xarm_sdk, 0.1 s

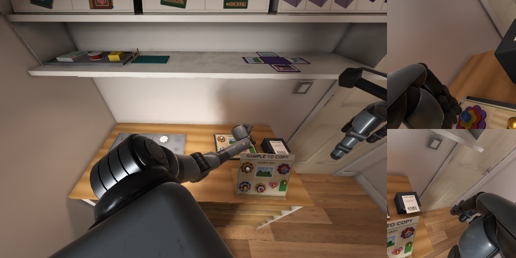R 506 13 476, 0 0 -100, 100 0 0, 96, tips 17 -13 122, 29 106 123, 6 107 125, -18 107 121. L 750 342 55, 32 9 -94, -91 -25 -33, 0, tips 23 -44 81, 23 -47 124, 6 -44 75, -13 -40 67. Base. Head 54 44. Camera 99 66 710, 42 58 -70, 81 -59 0
right.set_servo_cartesian([505.9, 12.8, 475.6, -180.0, 0.0, 90.0])
right.set_gripper_position(850)
right.move_thumb(16.8, -12.7, 121.9)
right.move_index(29.1, 106.0, 123.5)
right.move_middle(5.6, 107.0, 124.6)
right.move_ring(-18.0, 106.8, 121.1)
left.set_servo_cartesian([749.7, 342.3, 54.6, -160.5, -0.1, -74.8])
left.set_gripper_position(0)
left.move_thumb(23.2, -43.9, 80.6)
left.move_index(23.5, -47.4, 123.9)
left.move_middle(5.6, -43.6, 74.8)
left.move_ring(-13.1, -40.3, 66.8)
base.move(0.0, 0.0, 0.0)
head.move(53.9, 44.4)

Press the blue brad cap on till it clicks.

right.set_servo_cartesian([505.3, 12.8, 475.7, -180.0, 0.0, 90.0])
left.set_servo_cartesian([749.6, 342.7, 54.8, -160.6, -0.2, -74.5])
left.move_thumb(23.2, -44.4, 80.7)
left.move_index(23.4, -46.1, 123.5)
left.move_middle(5.6, -43.3, 74.9)
left.move_ring(-12.9, -40.3, 66.7)
base.move(0.0, 0.1, 0.0)
